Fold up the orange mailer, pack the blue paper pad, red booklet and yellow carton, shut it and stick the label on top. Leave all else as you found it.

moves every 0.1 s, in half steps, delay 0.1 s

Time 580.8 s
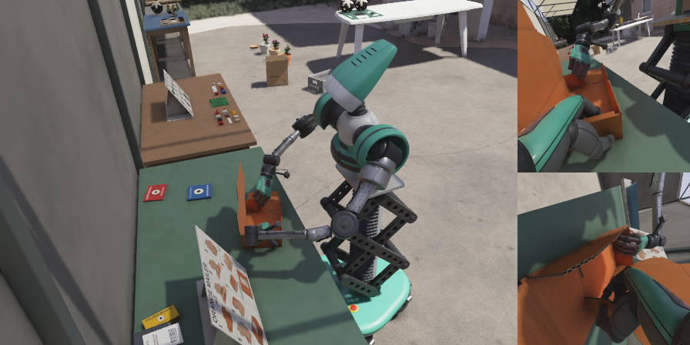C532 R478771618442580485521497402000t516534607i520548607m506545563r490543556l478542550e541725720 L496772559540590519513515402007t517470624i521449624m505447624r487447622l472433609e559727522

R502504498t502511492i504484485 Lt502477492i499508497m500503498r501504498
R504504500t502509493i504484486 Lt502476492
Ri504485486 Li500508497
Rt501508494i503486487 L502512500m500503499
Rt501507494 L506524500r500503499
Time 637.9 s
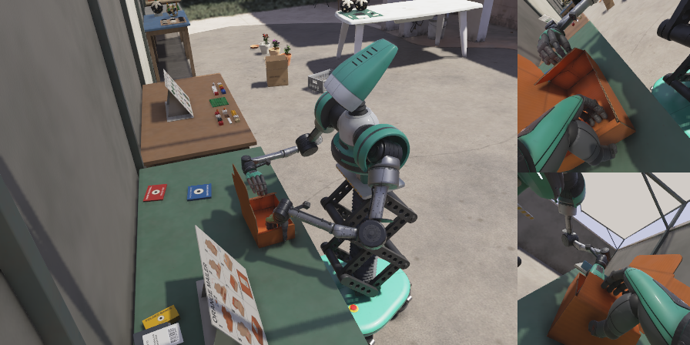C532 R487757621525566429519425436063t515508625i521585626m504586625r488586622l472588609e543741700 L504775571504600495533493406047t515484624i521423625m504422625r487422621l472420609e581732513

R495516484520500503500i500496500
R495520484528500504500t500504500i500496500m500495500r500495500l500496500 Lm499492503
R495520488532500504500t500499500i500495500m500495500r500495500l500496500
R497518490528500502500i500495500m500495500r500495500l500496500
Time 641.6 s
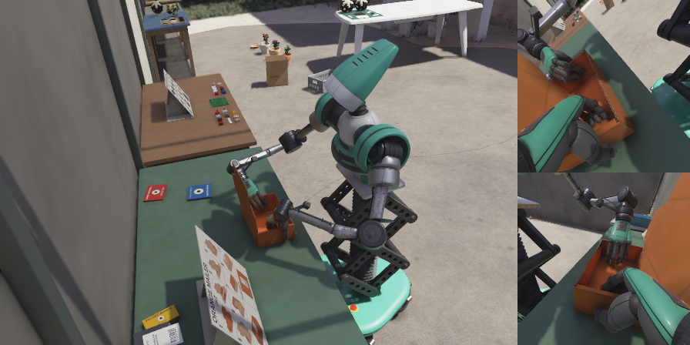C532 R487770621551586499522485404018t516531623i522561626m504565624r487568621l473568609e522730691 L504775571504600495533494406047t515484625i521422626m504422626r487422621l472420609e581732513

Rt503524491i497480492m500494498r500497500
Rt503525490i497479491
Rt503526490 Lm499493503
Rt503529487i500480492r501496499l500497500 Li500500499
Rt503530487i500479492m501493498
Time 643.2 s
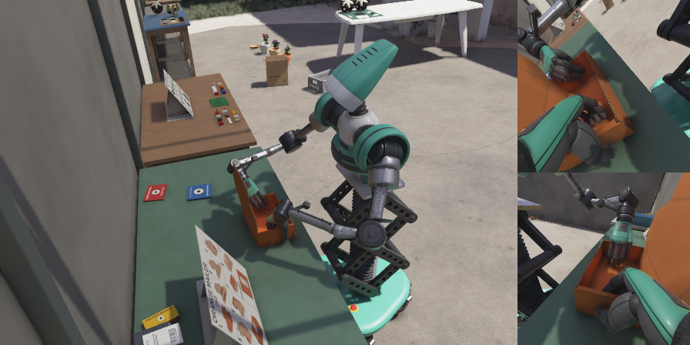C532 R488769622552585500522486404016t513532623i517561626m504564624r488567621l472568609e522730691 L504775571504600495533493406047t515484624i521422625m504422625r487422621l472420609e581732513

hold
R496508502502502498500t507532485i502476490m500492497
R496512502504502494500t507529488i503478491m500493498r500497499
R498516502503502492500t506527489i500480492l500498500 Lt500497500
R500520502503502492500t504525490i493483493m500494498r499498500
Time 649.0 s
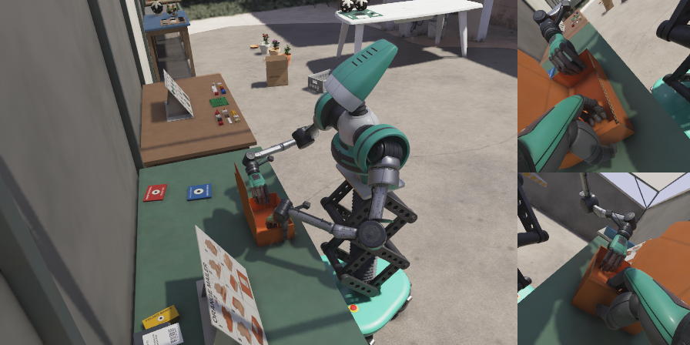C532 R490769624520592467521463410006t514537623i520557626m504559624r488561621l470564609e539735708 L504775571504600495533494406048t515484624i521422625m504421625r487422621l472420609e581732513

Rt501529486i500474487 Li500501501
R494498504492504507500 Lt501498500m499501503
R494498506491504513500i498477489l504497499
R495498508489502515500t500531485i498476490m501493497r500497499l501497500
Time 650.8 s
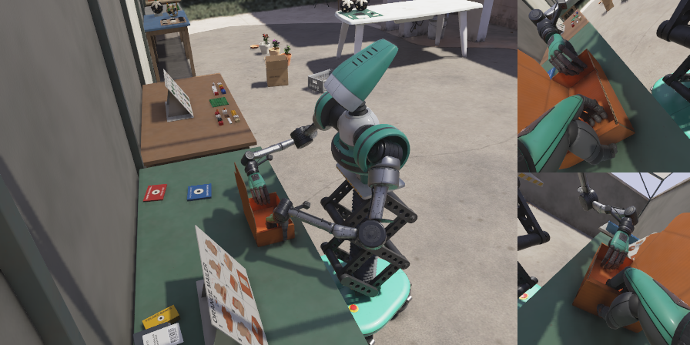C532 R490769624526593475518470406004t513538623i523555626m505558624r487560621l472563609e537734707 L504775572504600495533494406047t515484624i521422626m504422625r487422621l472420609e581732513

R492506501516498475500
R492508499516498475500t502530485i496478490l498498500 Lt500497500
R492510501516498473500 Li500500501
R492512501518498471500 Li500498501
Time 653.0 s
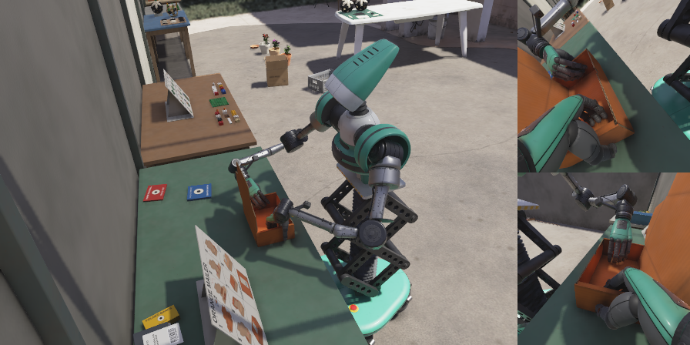C532 R489770624553585499519487403004t515537623i521555626m504557624r488558621l474561609e523731693 L504775571504600495533494406047t515484624i521422626m503421626r487422621l472420609e581732513

Rt502519493i500484494m500498499
R496528504505506482500t502515495i501488495
R498522504503506486500t501505499i501496499m500499500 Lm501506502
R498512502501504490500t500499500i499500500m500501500r500501500l500501500 L503530492
R498504500502502494500t500499500i499501500r500502500l500502500 Lm501505501
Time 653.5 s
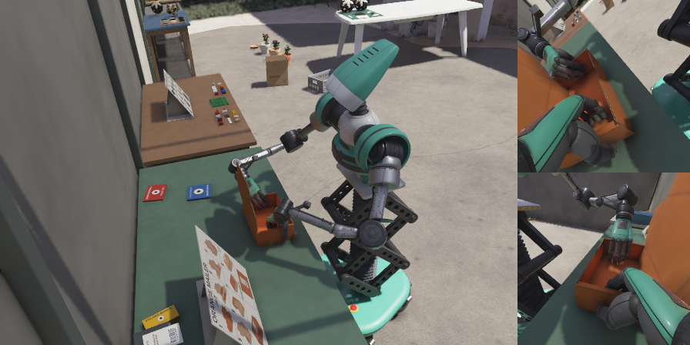C532 R489770624553585500520487403005t515536623i520556626m504557624r488558621l474561609e523731693 L504775572504600495533494406047t515484624i521422626m504422626r487422621l472420609e581732513

R500496498500502498500t500498500i499501500m500502500r500503500l500503500 L505528492
Rt500498500i499502499m500502500r500503500l500503500 L502516494497498492500
R498498498t500494500i499507499m500506500r500506500l500504500 L498506496501498492500t500497500
Rt500488501i500519500m500512501r500511501l499512500 L498504498
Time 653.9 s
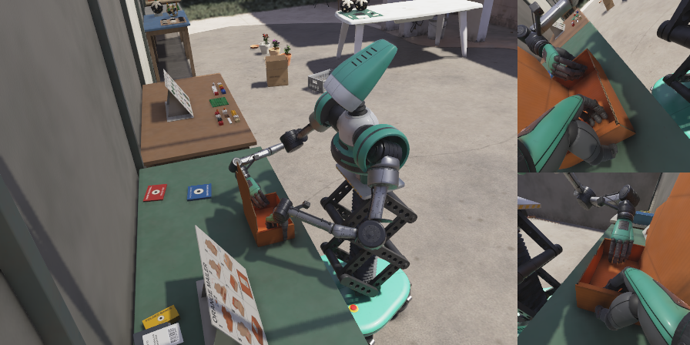C532 R489769624552585500520488403010t515534623i519558626m504559624r488561621l474564609e524731694 L504775572505600495533494406048t516485624i521422626m505423626r487422621l472420609e581732513

Rt500483501i501519499m500516501r500512501l499514500 L500506498500500494500i500501499
Ri502513499m500514501r500512501l499512500 Li500501500m500502500
Ri502505499m500508500r500508500l499509500 Li500501500m499501500
Rm500503500l499504500 Lt499496500
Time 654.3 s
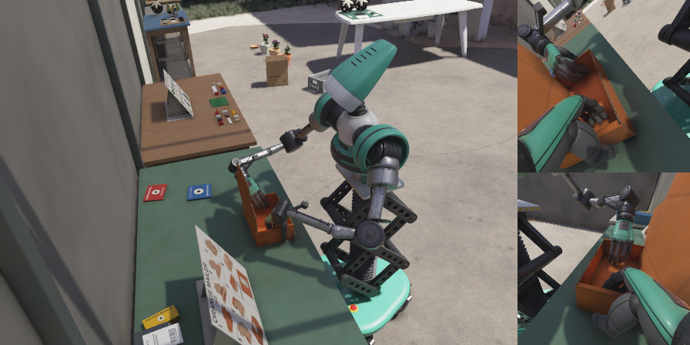C532 R489769624553585499519487403042t515519624i519576625m504575625r488573622l473577609e523731694 L503774571507600497533495406047t516485625i521422625m505425626r487422621l472420609e580732513

L502506500m499500500
Rl500499500
Lm500500499
R502500502
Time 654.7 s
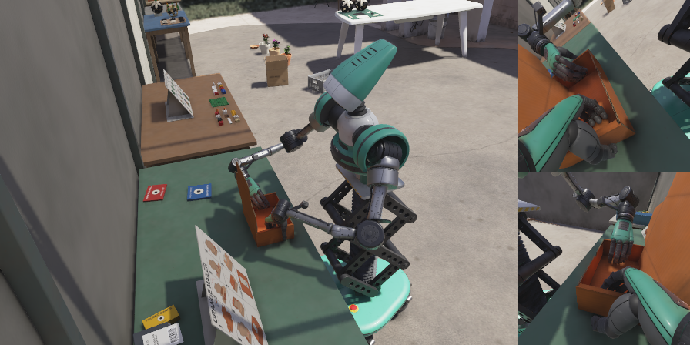C532 R489769624553585499519487403047t515516624i521578625m504578625r488578621l472581609e523731694 L504774572507600497533494406046t515484625i521422626m504424626r487422621l472420609e580732513

Lm501500500
hold
Lm500499501
R498478500t500494500i500506500m500506500r500506500l500504500 L504478500
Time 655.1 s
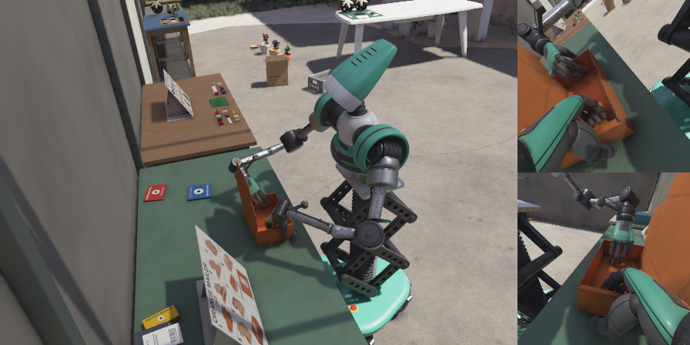C532 R489769624553585499519487403047t515516624i521578625m504578625r488578621l473581609e524731694 L504775572508600496533494406045t515483625i521422626m504423625r487422621l472420609e580732513

R498436498t500489500i500511500m500512500r500512500l500511499 L506432504t499498499
R498406500t500484500i500516500m500516500r500516500l500514497 L502398504t500500499
R500396502t501482500i500517500m500517500r500518500l500515495e483472513 L500392502t500502500
R497404510499502508500t501482499i500517499m500518500r500516500l499513494e486470523 L501398482502498500500
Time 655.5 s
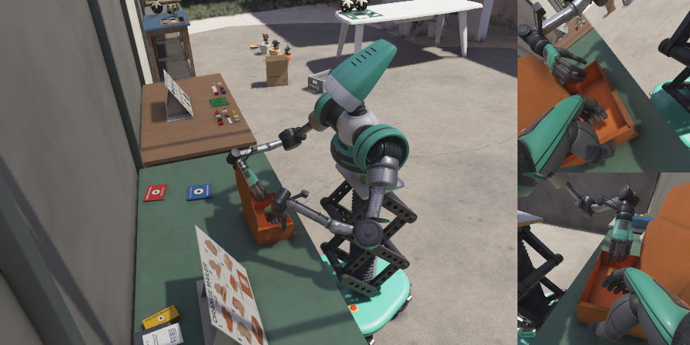C532 R489755624553585499519487403073t514503624i521591625m504591625r488592622l473593607e522729695 L504759572508600496533494406045t515482624i521422626m504422626r487422621l472420609e578729511

R492420527500506526500r500509500 L502408450502492502500
R489442541503508542500r500506500l499505498 L506426419504484504500
R486462551504510550500l500502499 L509442397507476508500
R480474560504514552500 L503460394509464509500
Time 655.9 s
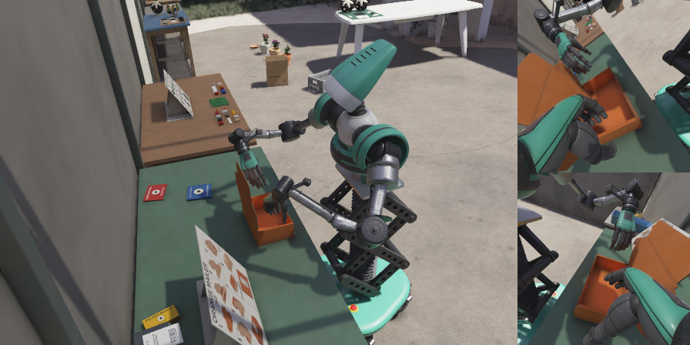C532 R486740630532595499517493402096t515488623i521606624m504606625r488605622l471604602e522722704 L504741559505600499541497409047t515484625i521422626m504422626r487422621l472420609e579723506

R469480566506522552500r500501500 L489480405509454509500
R449484572507532540500 L481494423509446511500
R425490575506544522500 L475504436507444514500
R409498575505554510500 L474508444507444514500
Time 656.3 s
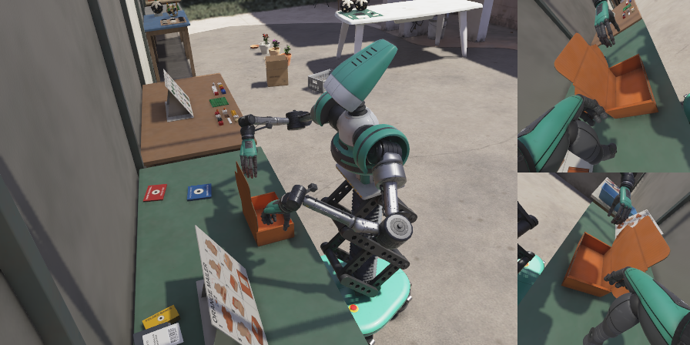C532 R476736645500600500498500400096t516488623i521606624m504606625r488607622l472604602e531715720 L502737540496600507571508430047t515484625i521422626m504422626r487422621l472420609e594717498

R404504567504558506500 L472508446507444512500
R404508559502558504500 L474508446507444512500
R403512551500558504500 L474508448507446514500
R403520543500558504500 L481506459507458512500
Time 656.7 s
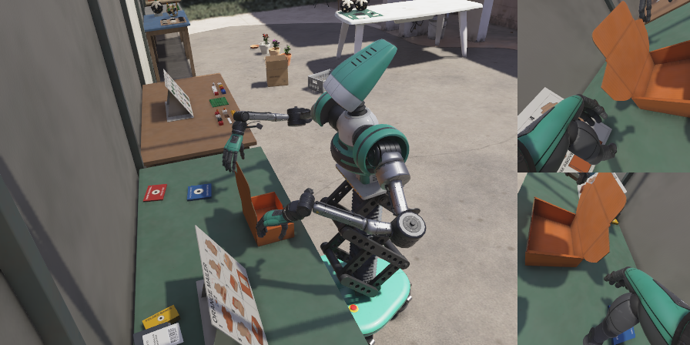C532 R456736659497600503457501410096t516488623i521605624m504606625r488607622l472604602e533712723 L495739528484598508592518465047t515484625i521422626m504422626r487422621l472420609e604715497

R404526533500558502500 L491504481502478506500
R403532523500558502500
R403538513498558502500
R402546503496558500500
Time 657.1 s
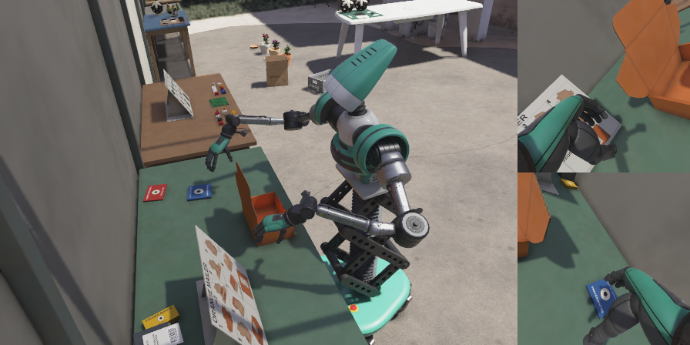C532 R435742666497600504423500436096t516488623i521605624m504606625r488607622l472605602e527714718 L493739524479597507595522480047t515484625i521422626m504422626r487422621l472420609e607716498

R403554491496558500500
R408562480496556500500
R414572472494552500500
R434584473496540502500
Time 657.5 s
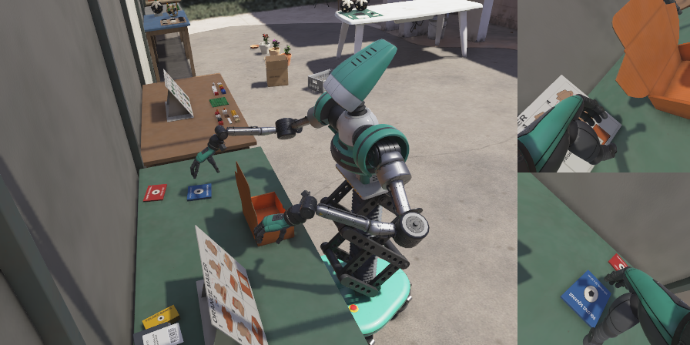C532 R414754665499600501404499473096t516488623i521605624m504606625r488607622l472605602e517717703 L493739524479597507595522479047t515484625i521422626m504422626r487422621l472420609e607716498

R465594480498522502500
R487578491500508502500
R498540496
R502510496
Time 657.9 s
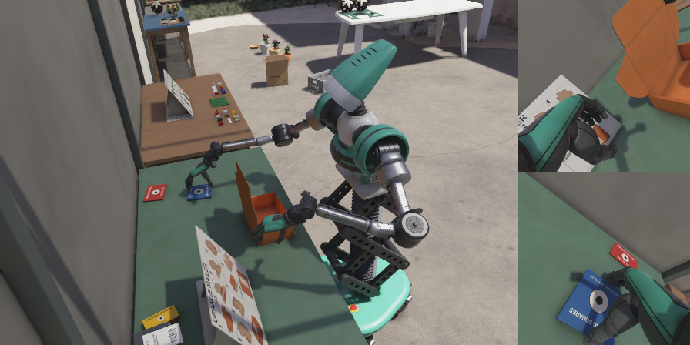C532 R407770662498600499401498488096t516488623i521605624m504606625r488607622l472605602e513720690 L493739524479597507595522479047t515484625i521422626m504422626r487422621l472420609e607716498

hold
hold
hold
hold
R500500500 L502498502
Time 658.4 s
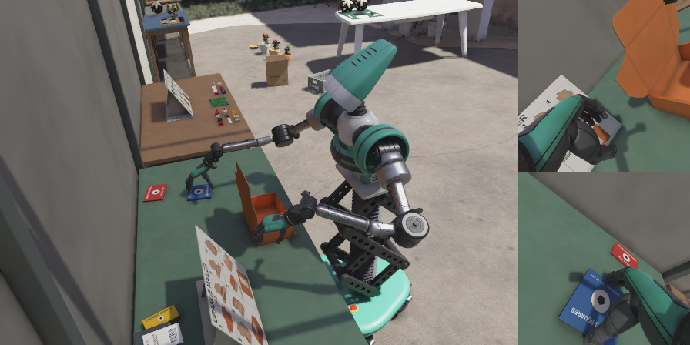C532 R407771662498600500401498488096t516488623i521605624m504606625r488607622l472605602e513720689 L493739524479597507595522479047t515484625i521422626m504422626r487422621l472420609e607716498

hold
L502498500
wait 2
Ri500501500
Rt500497499i500505498m500502499
Rt499489495i500513494m500508496r500505497l500502499
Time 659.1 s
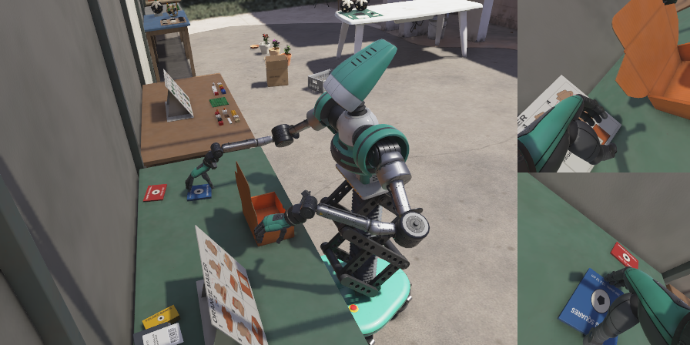C532 R407771662498600500401498488096t515488623i521605624m504607625r488607622l472605602e513720689 L494739525479597507595522479047t515484625i521422626m504422626r487422621l472420609e607715498

Rt499482490i500520488m500515491r500511493l499508495
Rt500481487i500519486m500516489r500520486l499513489
Rt502486488i500513489m500515488r500515489l499515487
Rt500492492m500511491
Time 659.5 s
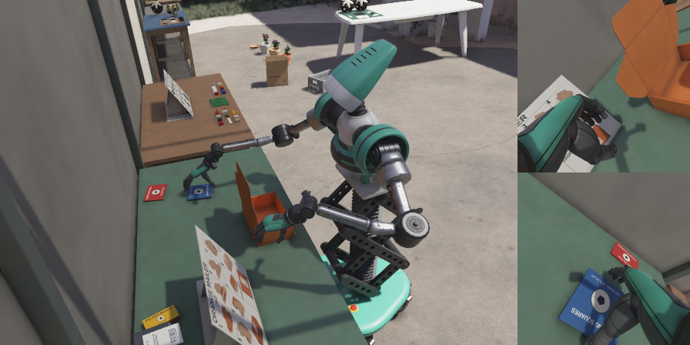C532 R407771662498600500401498488096t515469612i521625614m504622615r488622612l471613596e513720689 L494739524479597507595522479047t515484625i521422626m504422626r487422621l472420609e607715498

Ri500503496r500506494
Rt498499498i500501497r500505496l499504495
R500502500t500502502i500498501m500498502r500501500l499502497
R498520502t500503502i500496503m500498501
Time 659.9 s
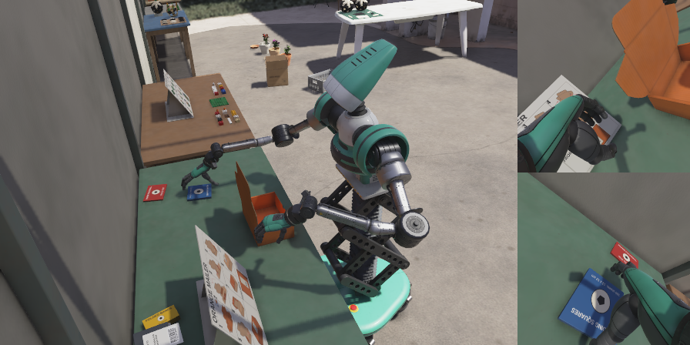C532 R407771662498600500401498488096t515464606i521629607m504631608r487630605l471621588e513720689 L494739524479597507595522479047t515484625i521422626m504422626r487422621l472420609e607715498

R494536502t500502502i500499502m500497502r500498502
R496538502t500505503i500498501m500497501
R498530502t500500501i500501500m500499501
R500524500
